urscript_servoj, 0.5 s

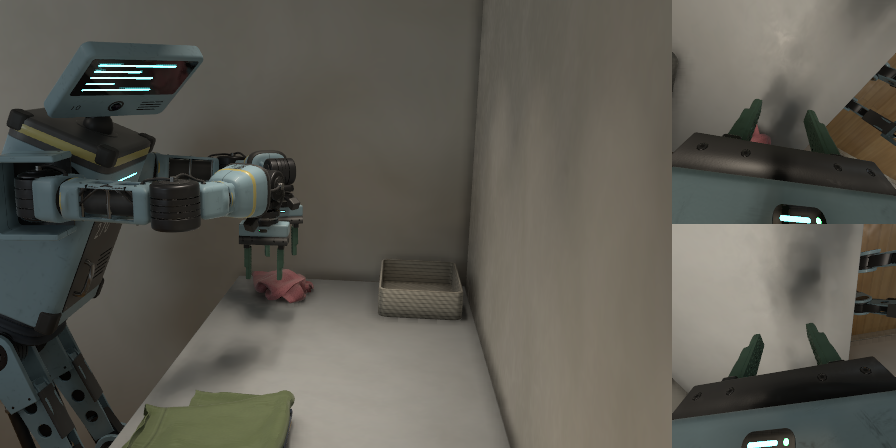R joints 113 25 -90 95 92 -90 -21, 497 -89 197, 0 1 -100, -100 -1 0, 60. L joints 103 37 -78 100 -95 94 -10, 505 162 193, 4 -6 -100, -95 -31 -2, 60. Torso joints 453. Base. Camera 746 -1897 682, -5 98 -20, 100 5 3
servoj([1.9706, 0.4445, -1.5727, 1.6614, 1.6009, -1.5744, -0.3592]) # right
rq_move(115) # right
servoj([1.8000, 0.6500, -1.3586, 1.7538, -1.6590, 1.6454, -0.1689]) # left
rq_move(116) # left
set_torso([0.453])
set_base([0.000, 0.000, 0.0000])

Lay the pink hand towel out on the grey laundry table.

servoj([1.7974, 0.6821, -1.3646, 1.7568, -1.7150, 1.6645, 0.1425]) # left
rq_move(123) # left
